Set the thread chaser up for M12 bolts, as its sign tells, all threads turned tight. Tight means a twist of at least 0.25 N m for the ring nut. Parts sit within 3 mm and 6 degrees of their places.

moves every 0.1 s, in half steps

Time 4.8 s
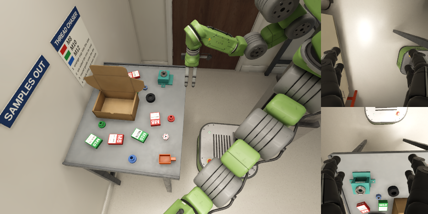C558 R527680408500600500487500401126t518426647i518574647m482574647r482426647e599645416 L471680216500600500513500599126t518574647i518426647m482426647r482574647e528628267

R502500502 L503498504t500499500i500501500m500501500r500499500
R488502504500496500500t500506500i500494500m500494500r500506500 L508500517500508500500t500494500i500506500m500506500r500494500
R465508507500492500500t500512500i500489500m500489500r500511500 L517504538500518500500t500488500i500512500m500512500r500488500
R439516511500482500500t500511500i500489500m500489500r500511500 L523512563500536500500t500489500i500512500m500512500r500488500
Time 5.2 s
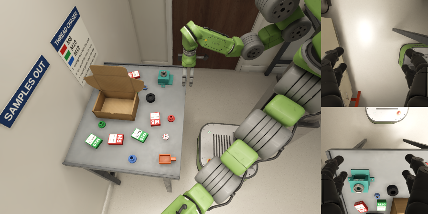C558 R522681409501600500491500400114t518435647i518565647m482565647r482435647e595646415 L473681221500600500523500597114t518565647i518435647m482435647r482565647e530634269

R415518514500472502500t500509499i500489499m500489499r500511499 L524520585500558500500t500491500i500511500m500511500r500489500
R409518515498466502500t500506500i500489500m500489500r500511500 L521524590500570500500t500494500i500511500m500511500r500489500
R417516514498464502500t500505500i500489500m500489500r500511500 L517522580500568498500t500495500i500511500m500511500r500489500
R425516511500464502500t500506500i500488500m500488500r500512500 L514520571502566498500t500495500i500511500m500511500r500489500
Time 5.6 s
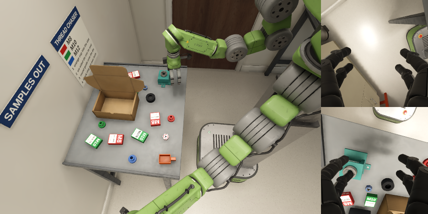C558 R505685411501600500513500401096t518442647i518554647m482554647r482446647e578647415 L476686237499600499561501579095t518557647i518447647m482447647r482553647e535650280

R431516510500464502500t500507500i500489500m500489500r500511500 L515516561502564498500t500493500i500511500m500511500r500489500
R437516509501464504500t500508500i500489500m500489500r500511500 L518512554502560500500t500492500i500511500m500511500r500489500
R437516511501466504500t500508500i500488500m500488500r500512500 L520512554502560500500t500491500i500512500m500512500r500488500
R427522512498462502500t500508500i500488500m500488500r500512500 L523510559502568500500t500491500i500512500m500512500r500488500
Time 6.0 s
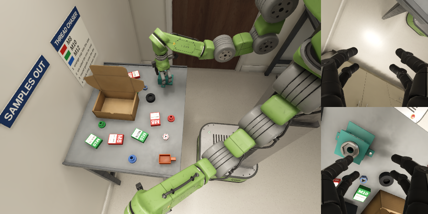C558 R488690413501600500541500409070t518453647i518539647m482539647r482461647e564646415 L479689251499600500593501537070t518547647i518461647m482461647r482539647e540655288

R413530514498458502500t500509500i500488500m500488500r500512500 L526510567500580498500t500491500i500512500m500512500r500488500
R409532515501460504500t500509500i500495500m500495500r500505500 L530512570500588498500t500492500i500512500m500512500r500488500
R413532514501466504500t500511500i500495500m500495500r500505500e426474504 L532510572500590500500t500490500i500511500m500511500r500489500
R433528510499476504500t500512500i500497500m500497500r500503500 L536510570502590500500t500488500i500506500m500506500r500494500
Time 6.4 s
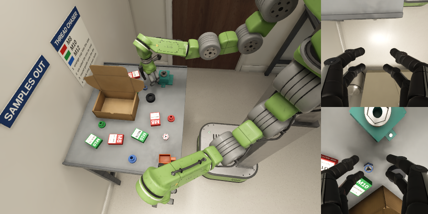C558 R471696416502600500563499422052t518463647i518531647m482531647r482469647e547642416 L484692264499600499598500481048t518537647i518473647m482473647r482527647e549658298

R454522506499486504500t500504499i500490498m500490498r500510498 L538508569502588498500t500488500i500505500m500505500r500495500
R477516505501492504500t500501500i500498500m500498500r500502500 L540510571500590498500t500494499i500503499m500503499r500497499
Rt500501500i500499500m500499500r500501500 L541508573500590500500t500492497i500515495m500515495r500485495
Rt500511498i500489497m500489497r500511497 L545510578502590500500t500496500i500501500m500501500r500499500
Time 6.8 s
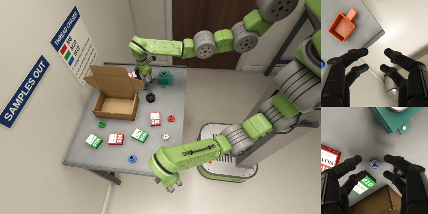C558 R464700416500600500568500427042t518468647i518526646m482526646r482474646e541640416 L492694279500600499565500424029t518526646i518480646m482480646r482520646e559660307

Rt500501500i500502500m500502500r500498500 L548510584502588500500t500495500i500505499m500505499r500495499
Rt500501500 L548512582500578498500t500502501i500493502m500493502r500507502
L545512578500564498500t500499500
L539514563502546500500
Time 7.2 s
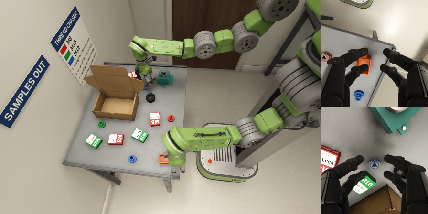C558 R464700416500600500568500427039t518472646i518527646m482527646r482473646e542640416 L503697299500600499509499400028t518523646i518479646m482479646r482521646e572662314

L531514546502530500500
L518510526502516500500
hold
hold
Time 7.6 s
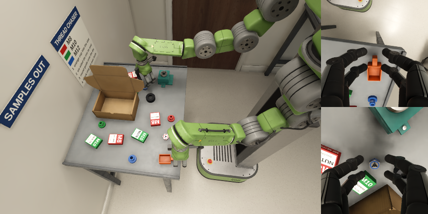C558 R464700416500600500568500427040t518472646i518528646m482528646r482472646e542640416 L506699303499600500498500400028t518522646i518478646m482478646r482522646e577664316

hold
hold
hold
R504498501 L504498501
hold
